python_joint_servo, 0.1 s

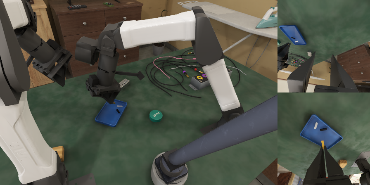R joints 58 36 68 65 81 -40, 294 77 870, -3 25 -97, -99 -15 -1, 5. L joints 4 5 96 64 65 -53, 389 239 936, 21 -43 -88, 87 50 -4, 46. Camera -145 192 1307, 67 -35 -66, -42 -91 5
right.servo_j([1.018, 0.628, 1.185, 1.127, 1.413, -0.692])
right.gripper.move(0.005)
left.servo_j([0.065, 0.089, 1.680, 1.111, 1.142, -0.918])
left.gripper.move(0.046)

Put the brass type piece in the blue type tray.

right.servo_j([1.049, 0.682, 1.126, 1.162, 1.456, -0.663])
right.gripper.move(0.000)
left.servo_j([0.063, 0.086, 1.680, 1.112, 1.142, -0.921])
